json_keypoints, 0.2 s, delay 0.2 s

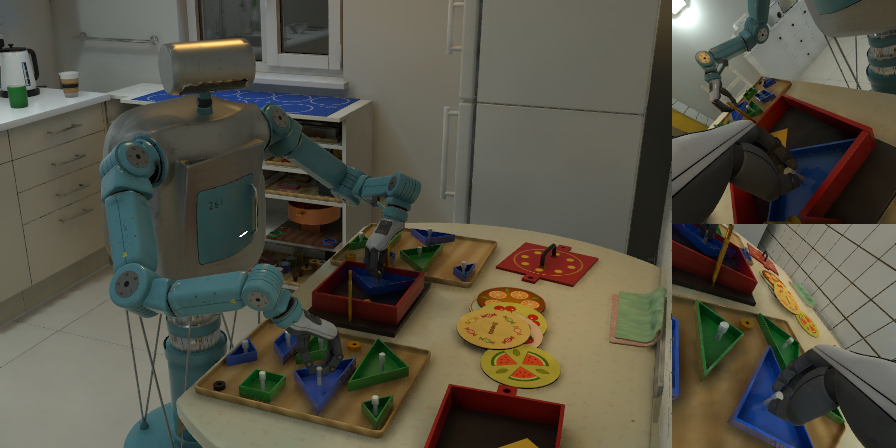R 595 -235 809, 0 0 -100, 69 73 0, 8, tips 15 35 124, 23 59 125, 6 58 125. L 459 206 820, -1 6 -100, -3 100 6, 4, tips 16 -36 124, 25 -55 125, 6 -55 125. Base. Camera 1395 -1309 1614, -54 77 -35, 82 57 -1
{"right": {"points": [594.8, -235.1, 928.6, 585.3, -244.8, 808.5, 604.8, -224.3, 808.7], "thumb": [15.3, 35.2, 124.4], "index": [23.5, 58.9, 125.1], "middle": [5.9, 58.0, 125.1]}, "left": {"points": [460.5, 199.3, 939.9, 459.0, 218.0, 820.8, 459.7, 194.2, 819.5], "thumb": [16.5, -36.1, 124.2], "index": [24.5, -55.0, 125.2], "middle": [6.3, -55.0, 124.9]}, "base": [0.0, 0.0, 0.000]}

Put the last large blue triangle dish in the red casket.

{"right": {"points": [594.8, -235.0, 928.6, 588.1, -241.7, 808.6, 601.9, -227.2, 808.7], "thumb": [16.2, 45.7, 121.7], "index": [22.7, 54.6, 124.3], "middle": [6.3, 53.5, 123.5]}, "left": {"points": [459.8, 199.4, 932.8, 458.4, 216.2, 813.6, 459.0, 196.2, 812.4], "thumb": [16.6, -46.0, 121.3], "index": [23.1, -49.7, 123.3], "middle": [6.3, -50.5, 123.1]}, "base": [0.0, -0.1, 0.000]}
